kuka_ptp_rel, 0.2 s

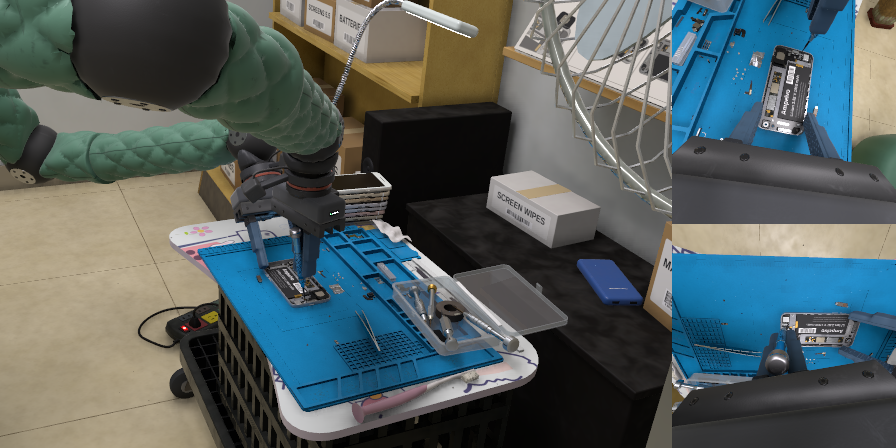R joints 92 24 -116 97 89 -64 -140, 754 -9 71, 0 0 -100, -55 84 0, 10. L joints 20 29 -28 107 61 -74 144, 729 104 24, 22 -64 -74, -94 -34 0, 57. Torso joints 436. Base. Camera 644 -1005 618, 14 89 -43, 99 -12 6

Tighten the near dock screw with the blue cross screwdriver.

R: PTP_REL {A1 -0.41, A2 0.11, A3 0.40, A4 -0.11, A5 -0.27, A6 -0.34, A7 -11.05}
R: GRIP(0.3)
L: GRIP(56.7)
